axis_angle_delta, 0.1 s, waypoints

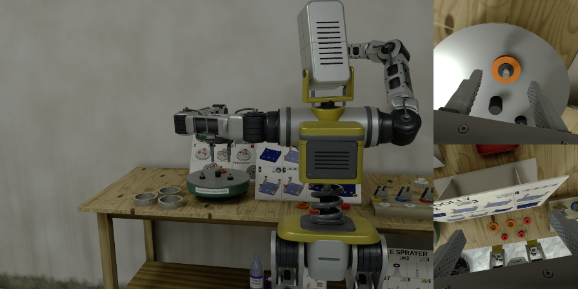R 478 -42 382, 1 0 -100, 0 -100 0, 110. L 467 408 146, 0 0 -100, -1 -100 0, 60. Base. Camera -1278 116 594, 96 17 -21, 17 -99 -3

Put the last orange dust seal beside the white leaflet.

right position: 0.0 0.0 0.0; rotation: -0.12 0.99 0.00 0.4
left position: 0.0 0.0 -1.8; rotation: 0.46 0.03 0.89 0.6
base: 0.0 0.0 0.0
